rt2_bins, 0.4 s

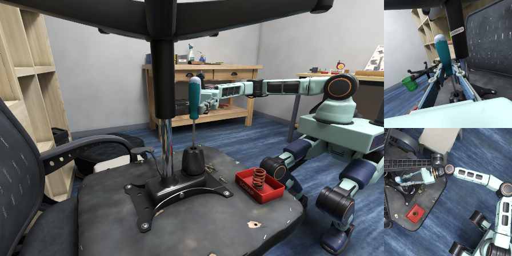R 701 -41 771, 67 75 0, 75 -67 2, 21. Base. Camera 943 390 886, -45 -83 -33, -88 47 0

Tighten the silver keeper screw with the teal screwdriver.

0 124 132 128 129 128 55 255 128 128 128
